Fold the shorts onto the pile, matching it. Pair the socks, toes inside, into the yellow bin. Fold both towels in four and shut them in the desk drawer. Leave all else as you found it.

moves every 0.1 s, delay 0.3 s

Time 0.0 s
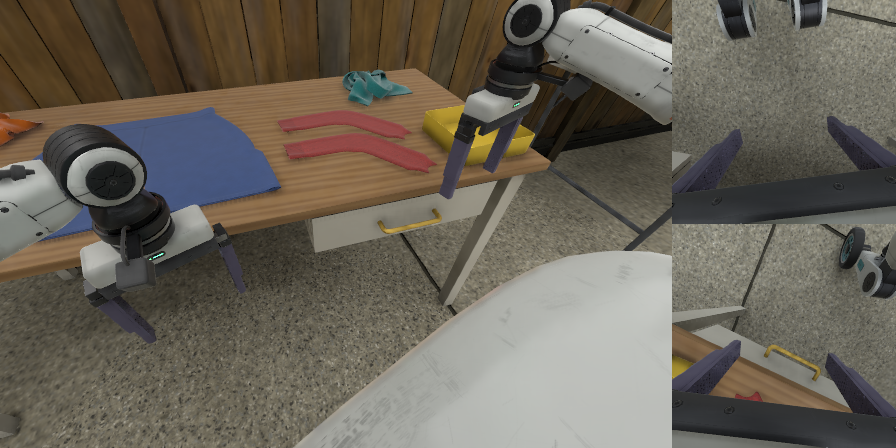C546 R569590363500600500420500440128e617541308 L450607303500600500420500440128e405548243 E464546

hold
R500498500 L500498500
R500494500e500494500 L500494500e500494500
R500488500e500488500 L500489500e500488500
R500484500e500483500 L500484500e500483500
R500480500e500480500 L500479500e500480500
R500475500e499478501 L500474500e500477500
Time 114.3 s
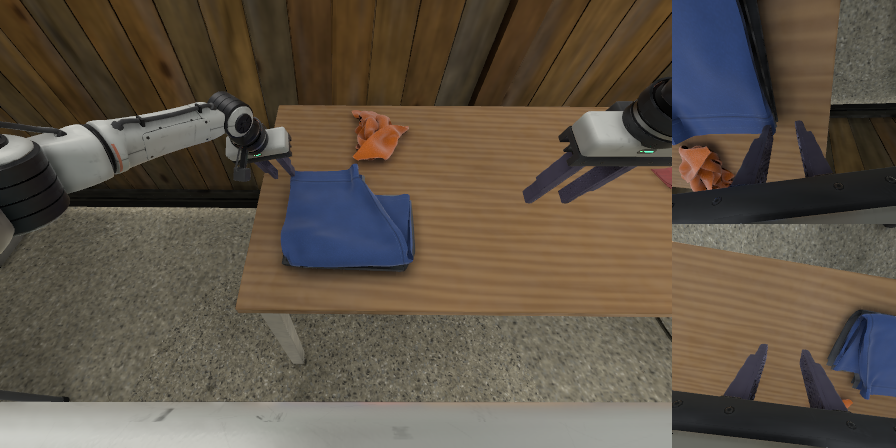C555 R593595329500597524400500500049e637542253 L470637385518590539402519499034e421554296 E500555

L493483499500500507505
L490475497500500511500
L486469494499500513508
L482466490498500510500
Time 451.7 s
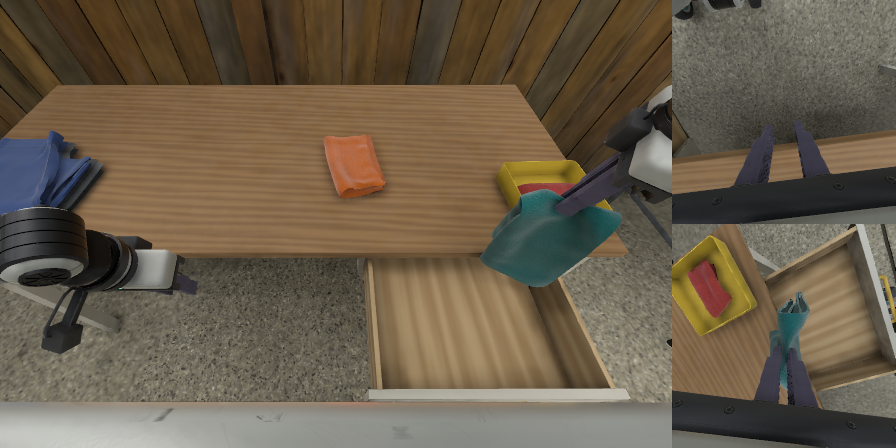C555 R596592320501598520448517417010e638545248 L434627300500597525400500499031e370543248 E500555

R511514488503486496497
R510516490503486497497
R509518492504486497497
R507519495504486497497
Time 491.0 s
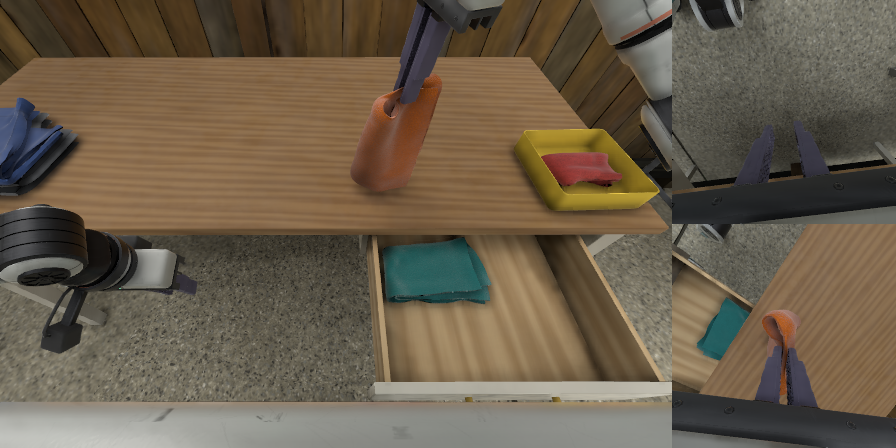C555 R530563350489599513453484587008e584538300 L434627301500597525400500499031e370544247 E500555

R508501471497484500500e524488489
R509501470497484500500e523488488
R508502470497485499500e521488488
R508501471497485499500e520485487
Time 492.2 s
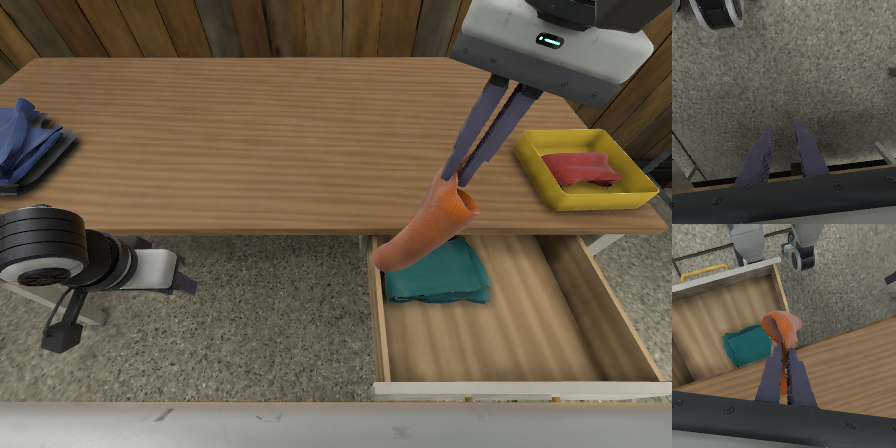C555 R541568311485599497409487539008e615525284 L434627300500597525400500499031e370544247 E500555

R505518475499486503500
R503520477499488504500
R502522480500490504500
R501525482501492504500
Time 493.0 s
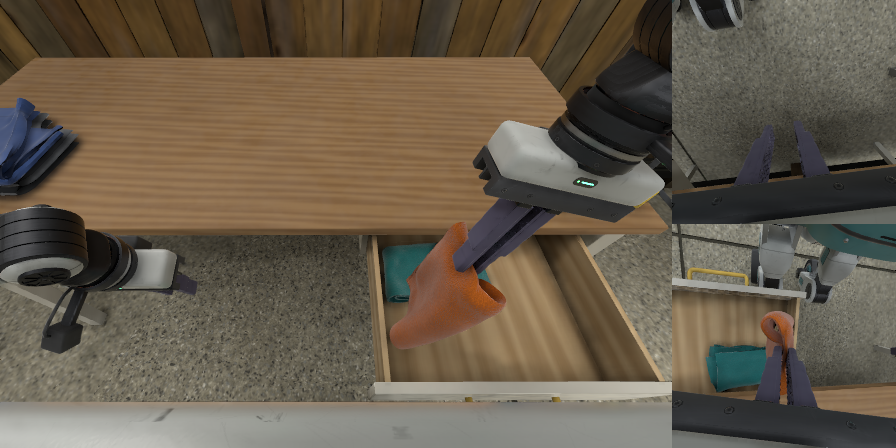C555 R545585289478597492403478506008e628536271 L434627300500597525400500499031e370544247 E500555

R500511497
hold
hold
hold
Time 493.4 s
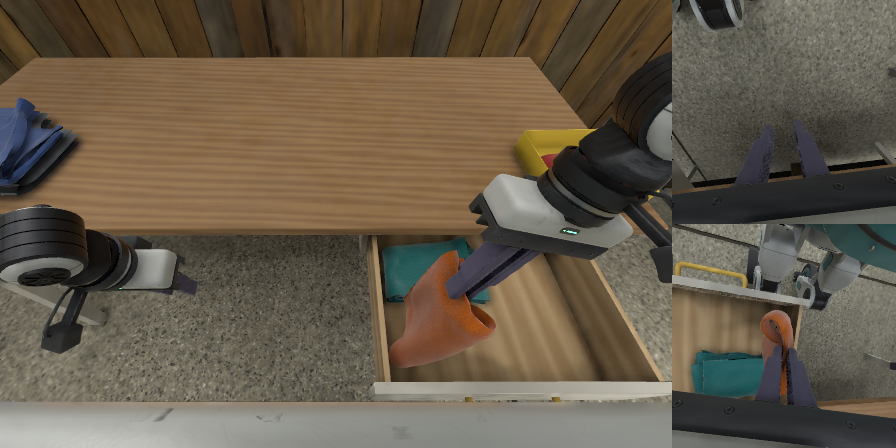C555 R545595286473596490404473500008e632541264 L434627300500597525400500499031e370544247 E500555

R500499500501499500500
hold
hold
R500500500500500501500
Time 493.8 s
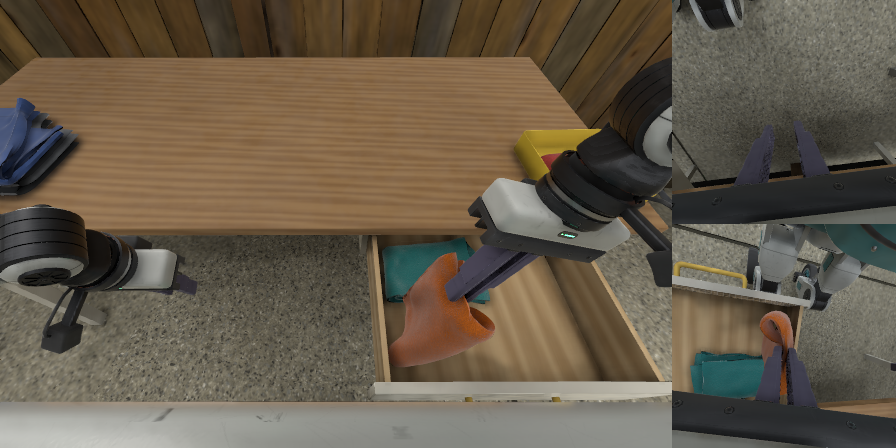C555 R545596286473596490404473500008e632542264 L434627300500597525400500499031e370544247 E500555

hold
hold
hold
hold
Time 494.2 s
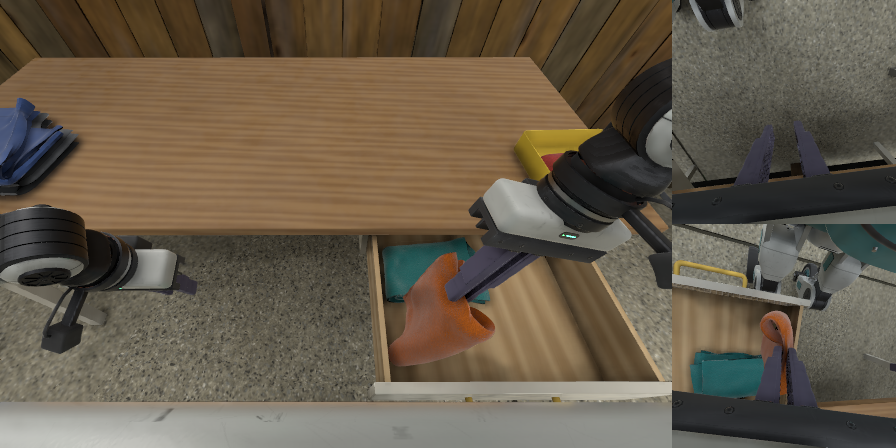C555 R545596286473596491404473500008e632542263 L434627300500597525400500499031e370544247 E500555

R502503499
R505507498500499502500
R510511497501499503500
R513513496501500503500
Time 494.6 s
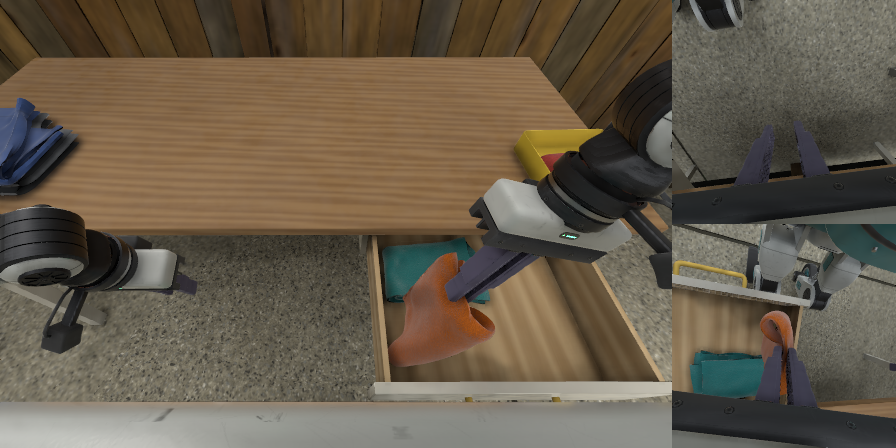C555 R545596286473596491404473500008e632542263 L434627300500597525400500499031e370544247 E500555

R515513497500500503500
R517512499500500502500
R518510500500500502500
R518509499
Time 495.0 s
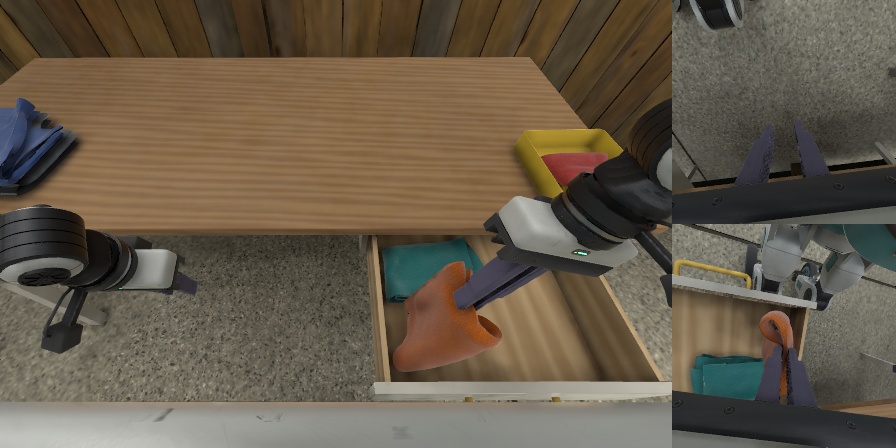C555 R550601284469595491405469499008e636542256 L434627301500597525400500499031e370544247 E500555

R518508499500500501500
R519508500500500501500
R519509500500500502500
R519509500
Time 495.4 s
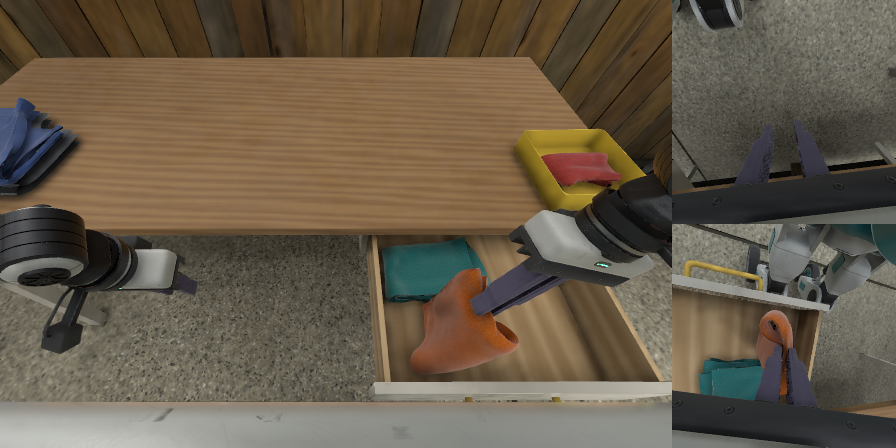C555 R558605284467594491406467499008e640541245 L434627300500597525400500499031e370544247 E500555

R518510500
R517511501
R517512501
R517512500
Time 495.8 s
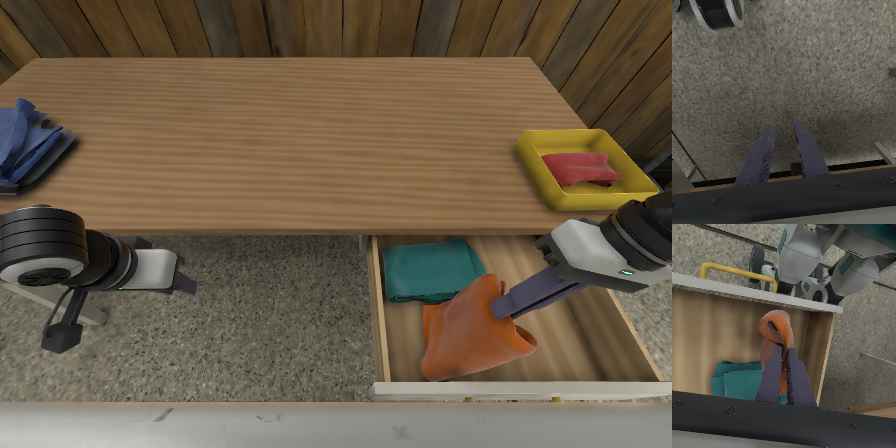C555 R566609284465593491406465500008e641539237 L434627301500597525400500499031e370544247 E500555

R517513500
R516513500
R516513501
R516514500
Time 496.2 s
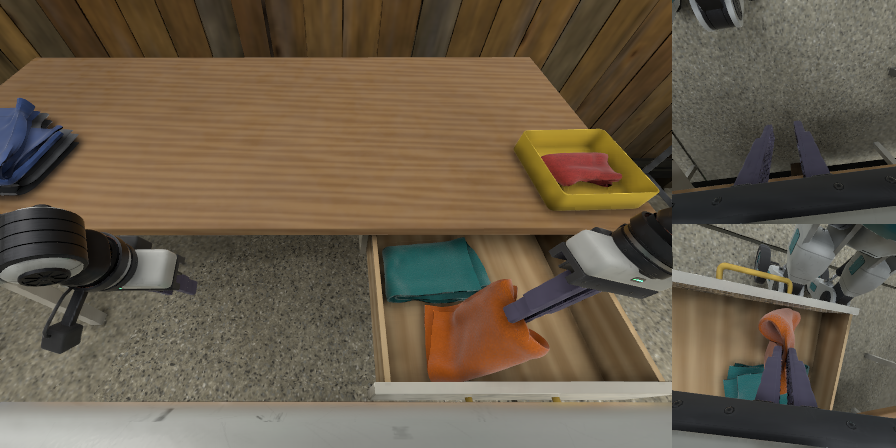C555 R574615284465593491406465500008e642538232 L434627300500597525400500499031e370544247 E500555

R512511500
R508508500
R504504500
hold
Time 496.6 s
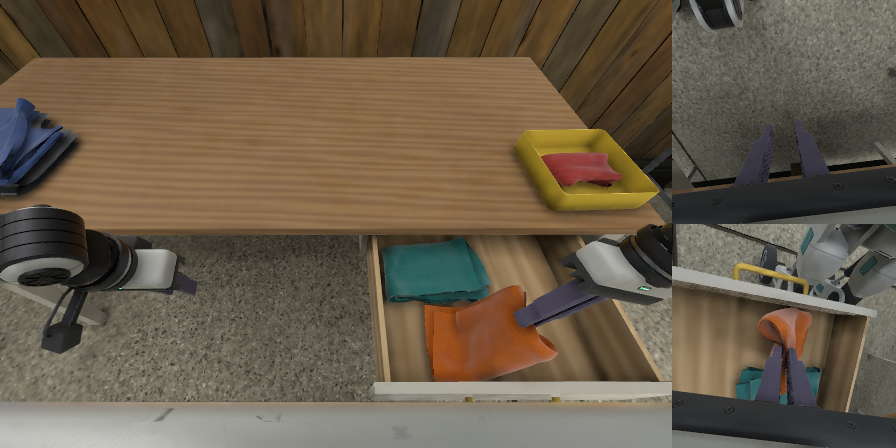C555 R581621284465593491406465500008e642537229 L434627300500597525400500499031e370544247 E500555

hold
hold
hold
hold
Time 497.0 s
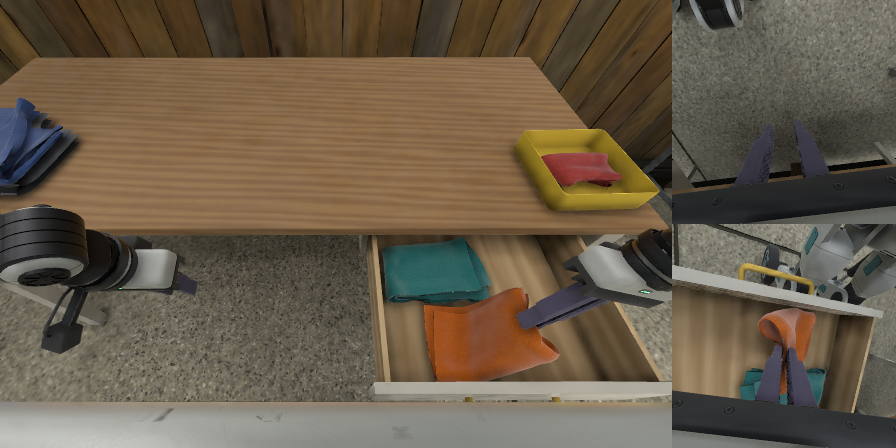C555 R582623284465593491406465500008e642537229 L434627300500597525400500499031e370544247 E500555

hold
R503502501
R507505501
R511509500
R513512500
R514513501
R514512501500500499500
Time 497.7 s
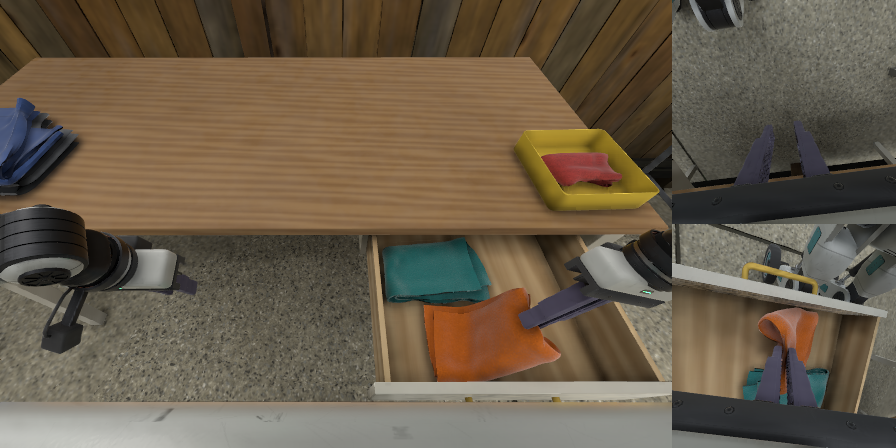C555 R585624285465593491406465500008e642537229 L434627300500597525400500499031e370544247 E500555

R513512501
R514513501
R514513501
R513513501501500499500
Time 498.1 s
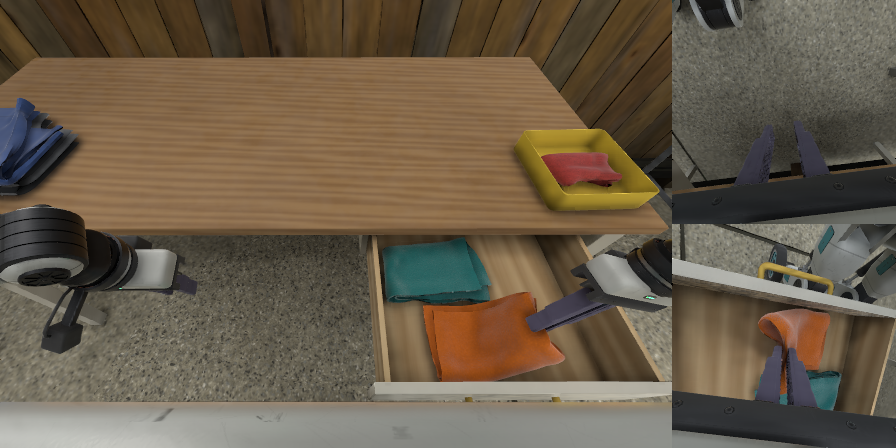C555 R591630285466594491406466500008e642537228 L434627300500597525400500499031e370544247 E500555

R513513501
R514513501501500498500
R513513501
R513514501500500498500
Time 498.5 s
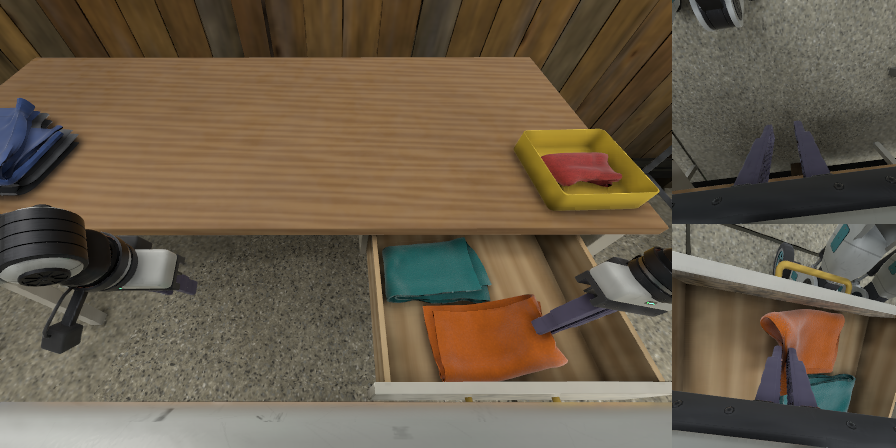C555 R597636285467594491406466500008e642537229 L434627300500597525400500499031e370544247 E500555

R513514501
R512514502501500498500
R512514502501500498500
R513515501501500498500
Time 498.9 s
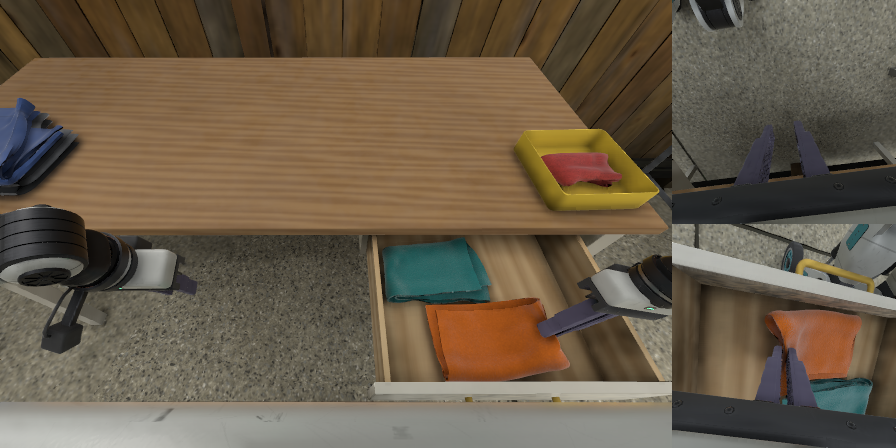C555 R603642286469595491405469500008e642539230 L434627300500597525400500499031e370544247 E500555

R512515501501500497500
R511515501501499496500
R509512501
R506508500500500498500
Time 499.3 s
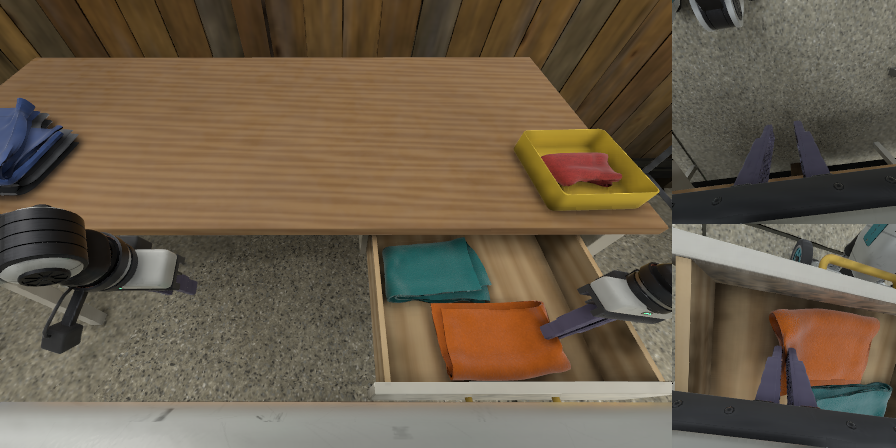C555 R608649287471596493404471500008e642540232 L434627300500597525400500499031e370544247 E500555

R503504501
hold
R501500500
hold
